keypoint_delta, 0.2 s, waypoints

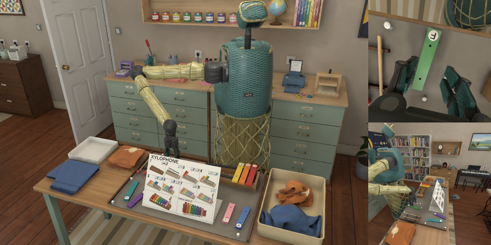R -135 1185 1708, 0 100 0, 88 0 -48, 59. Base. Camera 1266, -2 48 88, 100 5 0

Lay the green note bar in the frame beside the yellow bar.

R489513506502499499494501502 B500500500
